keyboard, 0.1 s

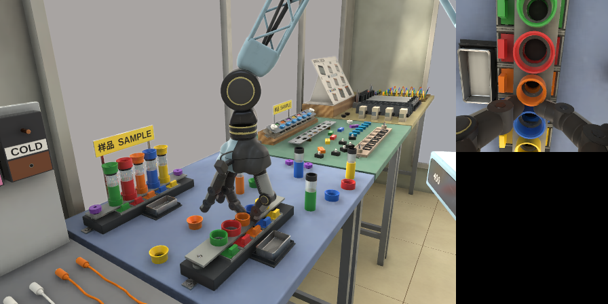R 28 360 666, 2 100 -2, -81 2 59, 11, tips 0 -22 176, 30 102 174, 0 12 175, -30 99 175. Base. Camera 426, -1 31 95, 100 4 0

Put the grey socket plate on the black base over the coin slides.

> f2 x11
